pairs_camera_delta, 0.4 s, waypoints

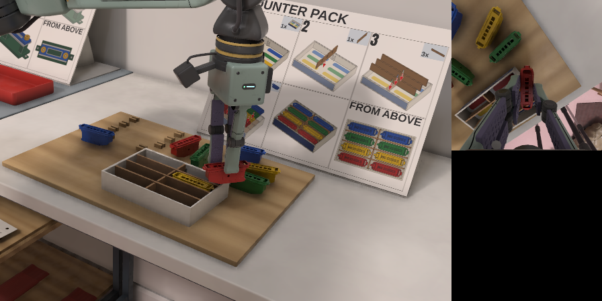R 3 9 723, -9 90 43, 36 43 -83, 19. Camera 1236, 10 -90 -43

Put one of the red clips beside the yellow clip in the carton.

position x=-25 y=-14 z=+26 rotation rx=-3.3 ry=+34.9 rz=+16.8 grip=-19
